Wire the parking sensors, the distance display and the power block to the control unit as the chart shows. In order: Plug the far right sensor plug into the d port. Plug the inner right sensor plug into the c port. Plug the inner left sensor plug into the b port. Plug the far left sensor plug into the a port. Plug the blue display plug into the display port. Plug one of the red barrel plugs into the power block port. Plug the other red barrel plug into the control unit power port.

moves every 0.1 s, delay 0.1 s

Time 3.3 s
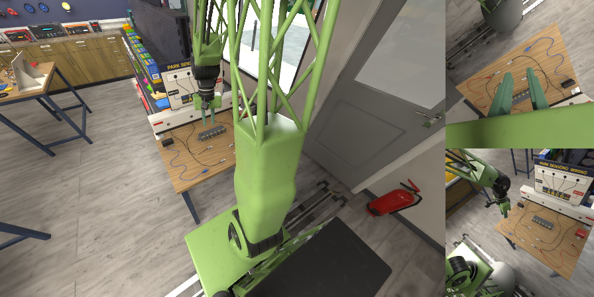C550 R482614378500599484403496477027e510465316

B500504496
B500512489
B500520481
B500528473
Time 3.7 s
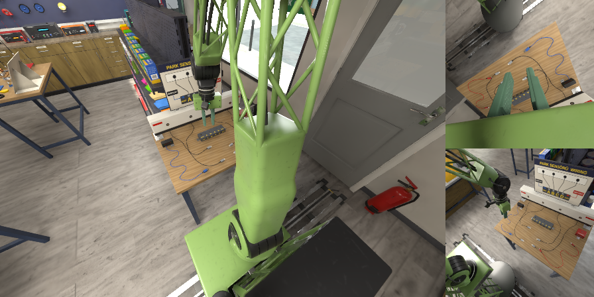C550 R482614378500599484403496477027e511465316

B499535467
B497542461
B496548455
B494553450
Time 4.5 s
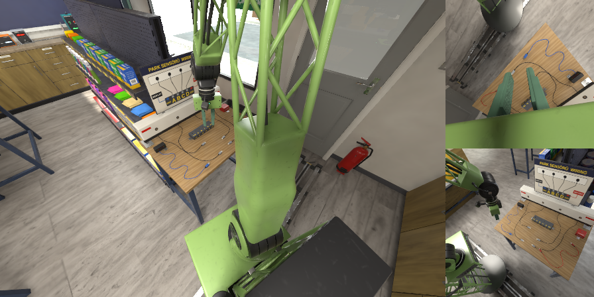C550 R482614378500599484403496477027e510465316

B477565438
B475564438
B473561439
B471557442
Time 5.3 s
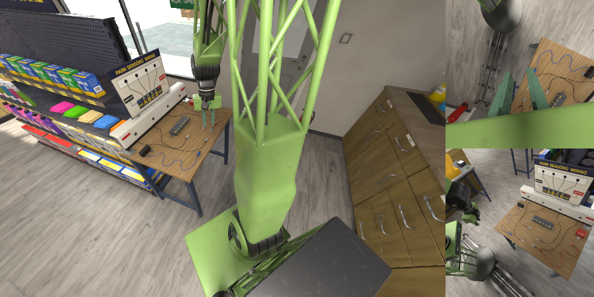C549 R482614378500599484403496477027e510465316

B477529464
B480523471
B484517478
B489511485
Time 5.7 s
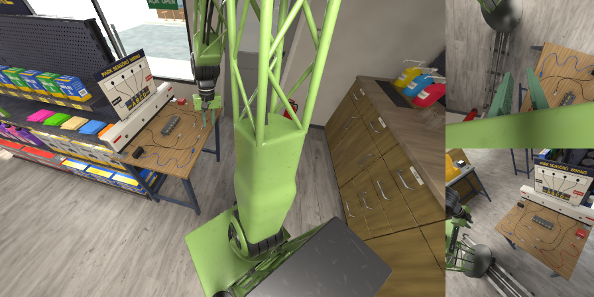C549 R482614378500599484403496477027e510465317

B495505493
hold
hold
hold
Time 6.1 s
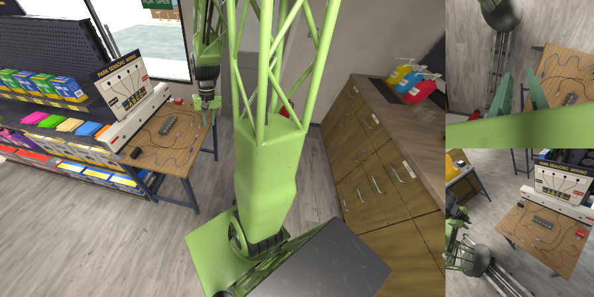C550 R482614378500599484403496477027e510465316

hold
hold
R498505508501501500500
R495510517502502501500
R492517527503504501500
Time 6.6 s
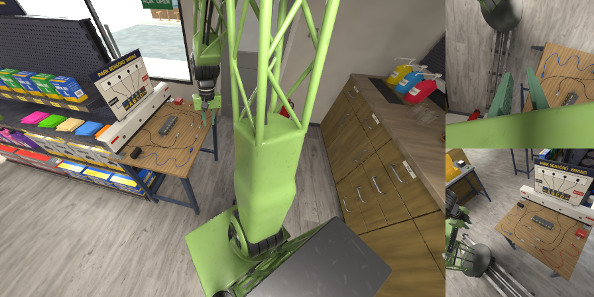C550 R481616382499599485402496478027e509466319

R490521533504505502500
R488524540503506502500
R488527543502507502500
R487528544501507503500
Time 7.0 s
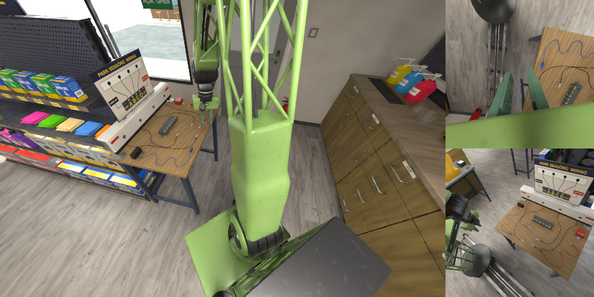C550 R476626398496599489401494487027e503473338

R487528543500507503500
R487528542499507503500
R487529542497507503500
R487529542495507504500
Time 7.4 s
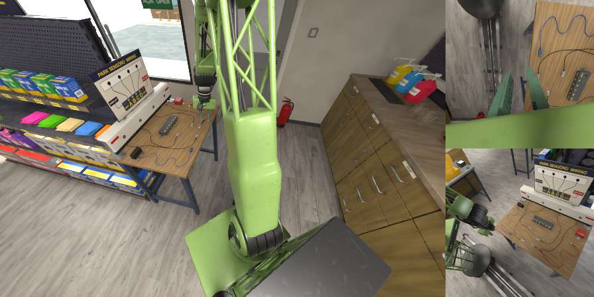C550 R471637415491599488401490497027e498484360

R487529541493507504500
R487528540492507503500
R486528539490507503500
R487529539488506503500
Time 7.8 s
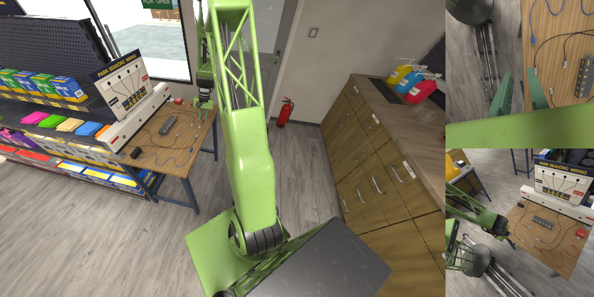C550 R465652435484595475402486510027e495500383

R488530538487506502500
R487529536486506502500
R487528534485505502500
R489527532484504502500
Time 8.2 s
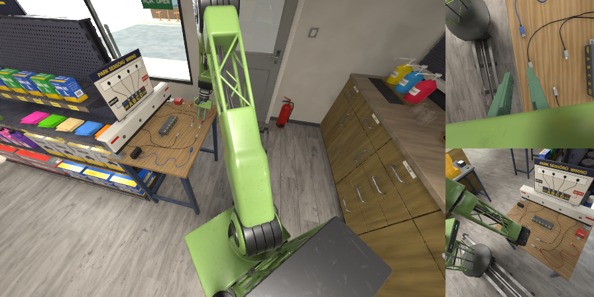C550 R459664452478587456403487522027e492522405

R490526530483504502500
R490525528483504501500
R490525526483504501500
R491524523482503501500
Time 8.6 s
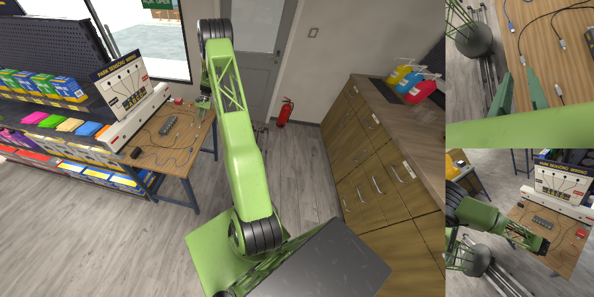C550 R455676464474573437405492530027e491549424

R493524522482502501500
R494524518484502501500
R495522512487502501500
R497518507492501500500
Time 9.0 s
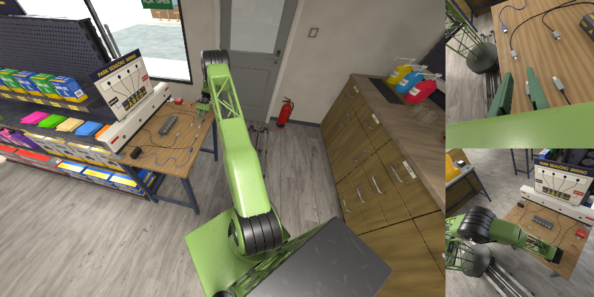C550 R453685472471557423406498534027e490575436

R498515504
R499510501
R500506500
R500503500
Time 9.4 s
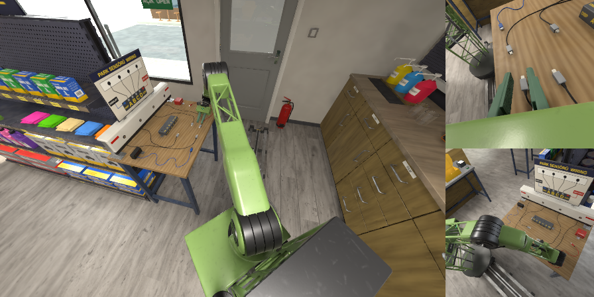C550 R452691473471553420406500534027e489582438

hold
hold
R500508500499500500500
R500516501
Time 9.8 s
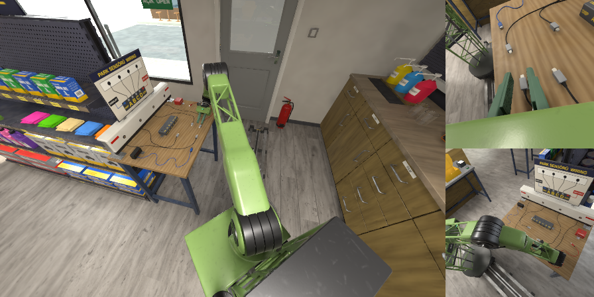C549 R452692474471553420406500534027e489583439

R500518501
R500512500
R500507500
R500505500
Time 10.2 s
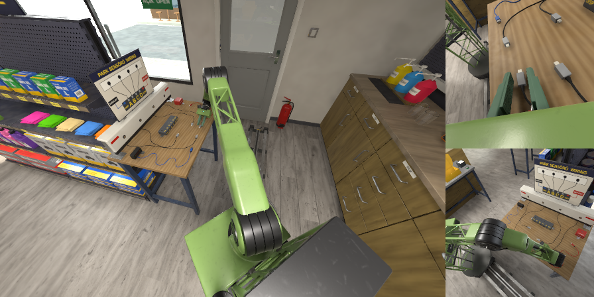C550 R452698474471553420406500534027e489588440

hold
hold
R500500500500500500473
hold
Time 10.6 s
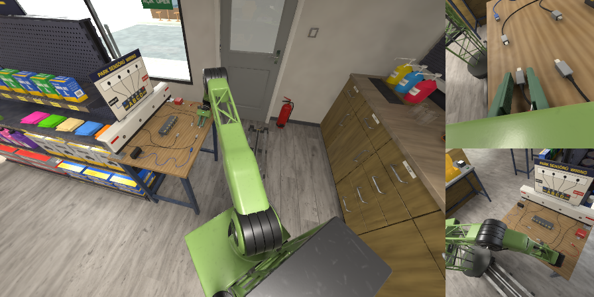C550 R452699474471553420406500534022e489588440

hold
hold
hold
hold
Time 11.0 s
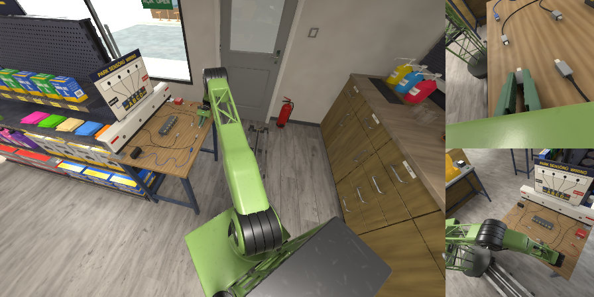C550 R452699474471553420406500534014e489588440

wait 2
R492496500
R483489501
R477479502
R476470503501500500500
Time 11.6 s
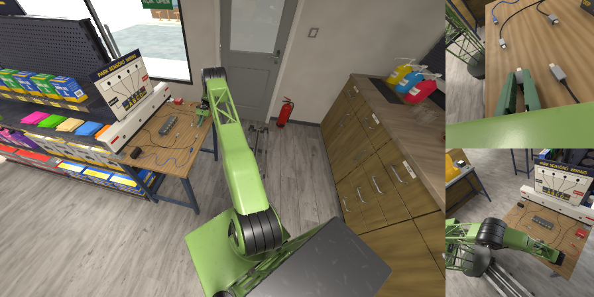C550 R446694474471553420406500534014e485586438

R476466504506500500500
R477466505512501499500
R479469505516502498500
R481474505518502498500
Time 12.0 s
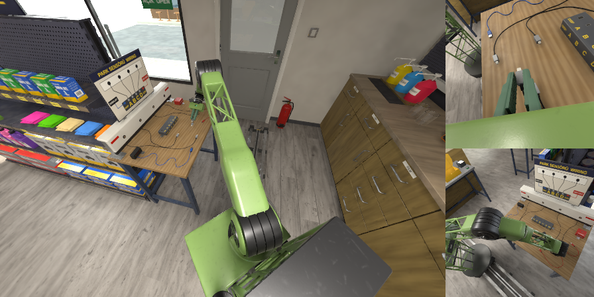C550 R435679476471565430406496535014e480570431

R481476505519501497500
R481475506520501497500
R479474507520501497500
R478474508519502497500
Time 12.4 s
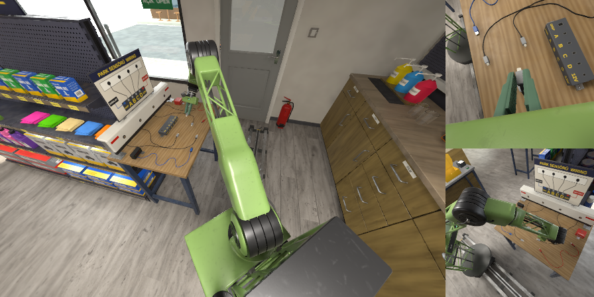C550 R427668479473584452407490535014e475549420

R475475508519502497500
R474475508519501497500
R472475509519501496500
R470476510519501496500
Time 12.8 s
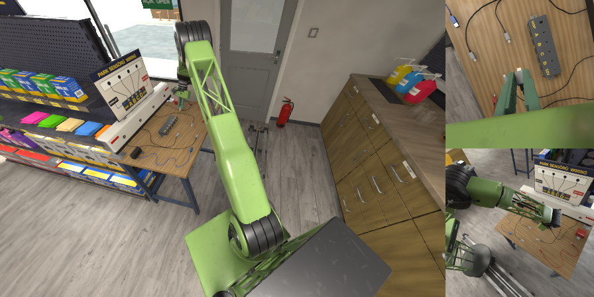C550 R415657483477595478407485533014e468534407

R467476511519501496500
R464478512518501495500
R460481514518500494500
R456485515519500494500
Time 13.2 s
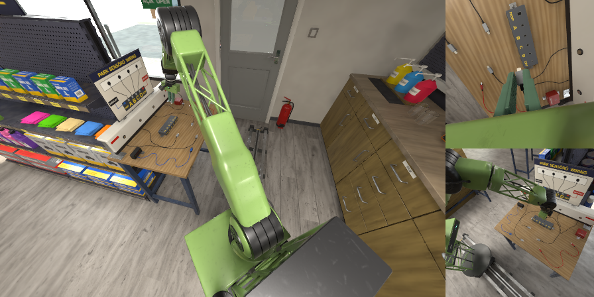C550 R401648488483599502406484530014e458528397

R452492516518501494500
R452503516517501494500
R462523514515500493500
R476539509514500493500
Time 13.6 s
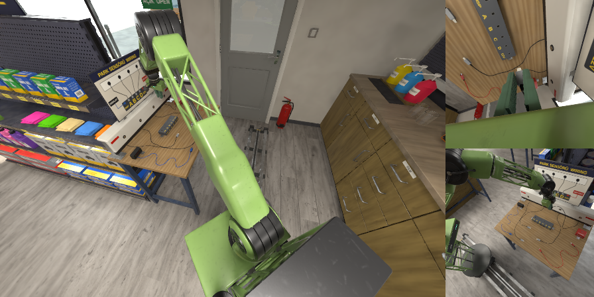C550 R380649495494595530404486526014e443534393

R495548505512501493500
R511551500511501492500
R523549496509501491500
R527547493507501491500
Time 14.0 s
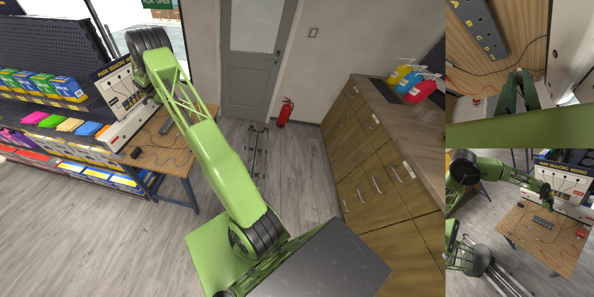C550 R381667496504590544404492525014e435543394

R525540494505501493500
R519532495503500495500
R511523497501500497500
R505517499
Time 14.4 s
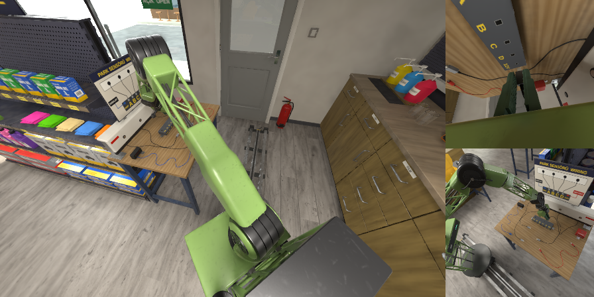C550 R390684493512586550403499525014e433548397

R502511500
R501505500
R500501500
hold
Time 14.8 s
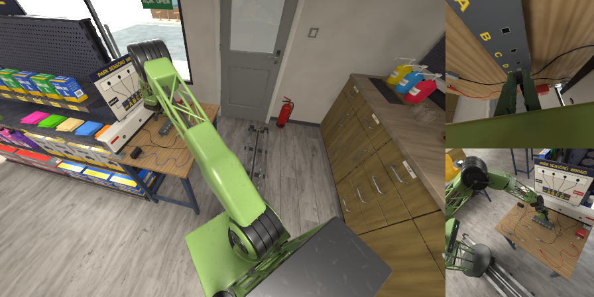C550 R391687493512586549403499525014e433550398

hold
hold
hold
hold
R500504499501500499500
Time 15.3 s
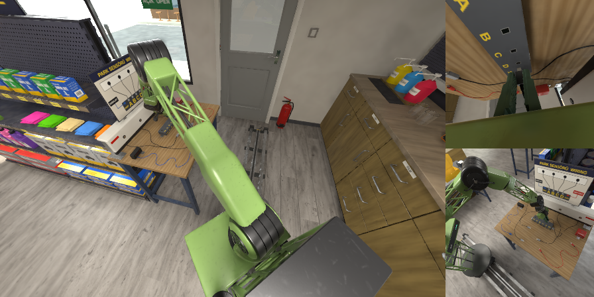C550 R391687493512586549403499525014e432550398

R499508499
R499508500501500499500
R500506500
R500507500
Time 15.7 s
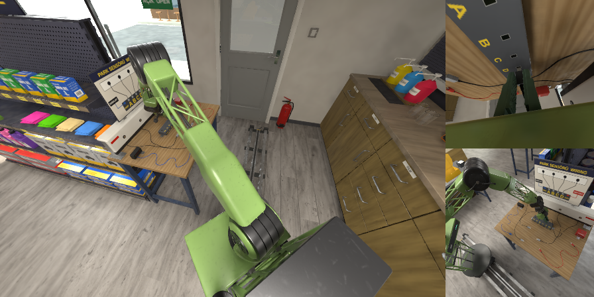C550 R391690493514585550403500525014e431553398

R500508500
R501509500
R500511500
hold
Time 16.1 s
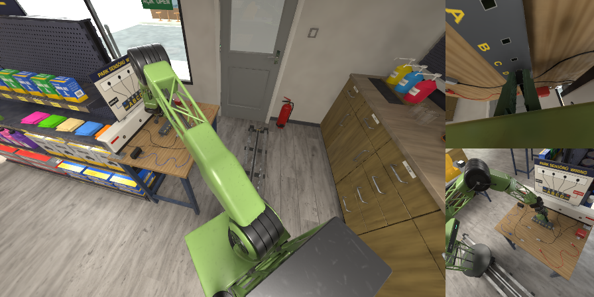C550 R391693493514585551403500526014e430554399

hold
R500502500
R500500500500500500500
R500499500
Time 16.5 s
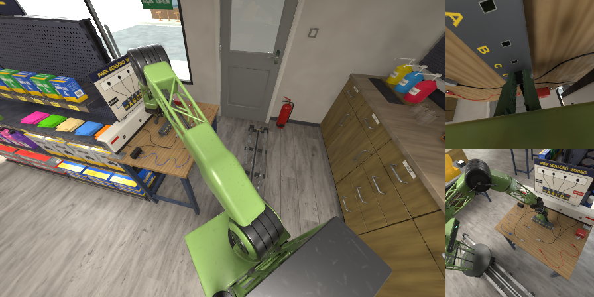C550 R391693493514585551403500526014e430554398

hold
hold
R500499499500500500513
hold
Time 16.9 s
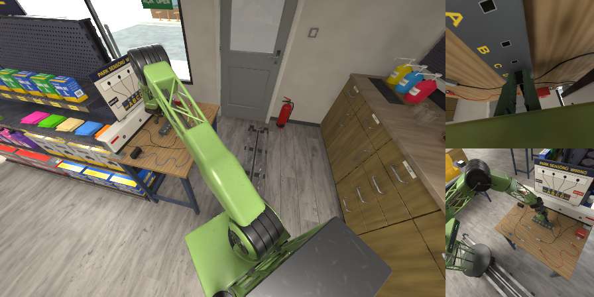C550 R391693493514585551403500526017e430554398

R500500500
hold
hold
hold
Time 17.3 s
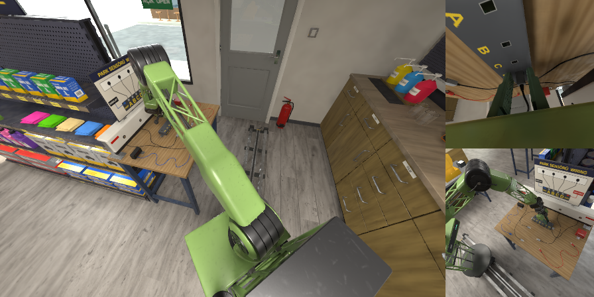C550 R391693493514585551403500526027e430554398

R499492495
R498483490
R497472485
R497466481
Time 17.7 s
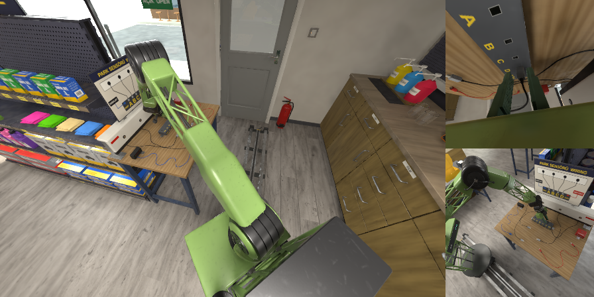C550 R390684488514585551403500525027e431548394

R499459479497499503500
R504456479494498506500
R513464486491497507500
R518475491489497507500
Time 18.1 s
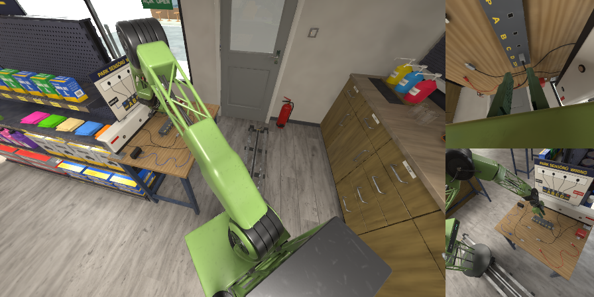C549 R392668481506589545403495523027e439531387

R523483496488497507500
R526491498487497506500
R528498502486498505500
R529506504484498504500
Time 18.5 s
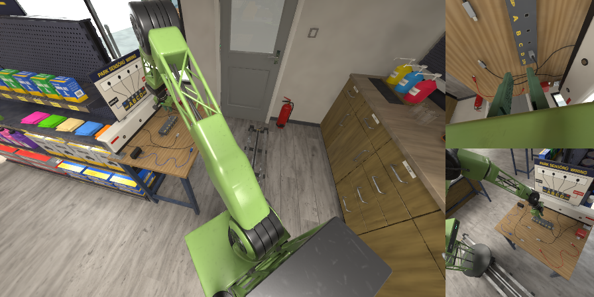C550 R404663480496597525403490520027e452524390

R530509503483497504500
R528512503482497504500
R525514503481498504500
R523515502481498503500
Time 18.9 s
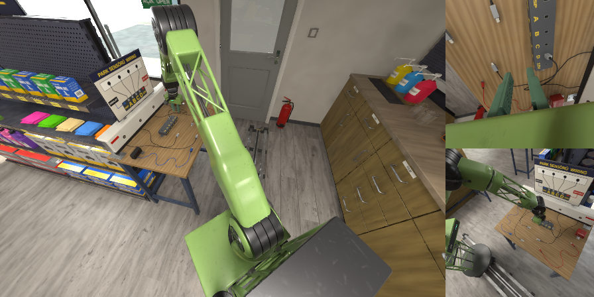C550 R415668480490599501402490519027e462530401

R522515502481498502500
R520515501481498502500
R518516501481498502500
R517515500481498501500
